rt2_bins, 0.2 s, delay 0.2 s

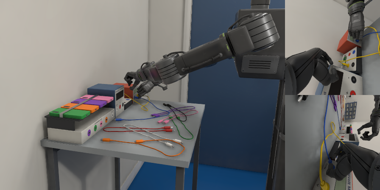R 625 -385 854, 70 2 -72, 1 100 4, 7, tips 14 26 90, 15 54 91, 5 37 62, -8 34 55, -18 33 47. L 625 -198 953, 56 -7 -82, -52 74 -42, 6, tips 14 -26 90, 15 -52 91, 5 -36 62, -8 -34 56, -18 -33 50. Base. Camera 179 1122 1255, 26 -93 -24, -96 -27 1

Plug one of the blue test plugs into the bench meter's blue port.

0 114 128 140 128 128 128 236 128 129 128 128 128 128 128 128 128 128 128 128 128 128 128 128 128 128 128 128 128 235 128 128 128 128 128 128 128 128 128 128 128 128 128 128 128 128 128 128
